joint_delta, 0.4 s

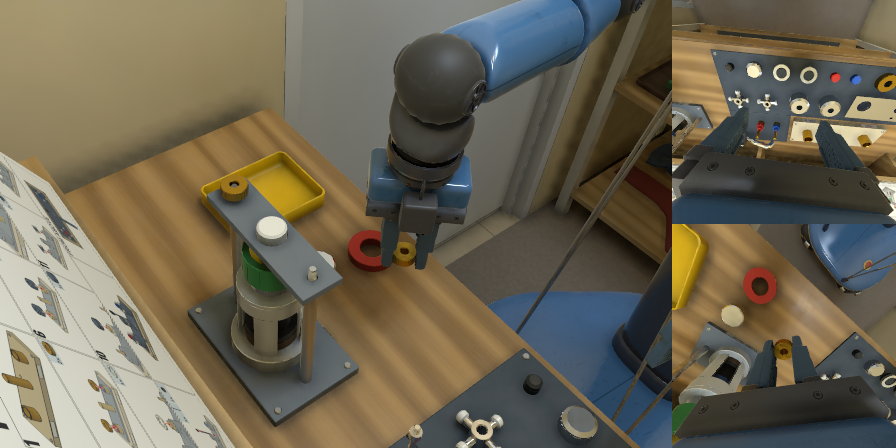R joints -16 21 81 0 -102 -37, 542 -81 102, 0 0 -100, -81 59 0, 24. L joints 1 0 123 0 -107 -1, 467 221 185, 28 0 -96, 0 100 0, 94. Torso joints 757. Base. Camera 916 297 703, -41 -54 -73, -84 54 6

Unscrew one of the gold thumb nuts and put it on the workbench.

R500483400501619625489 B500500500
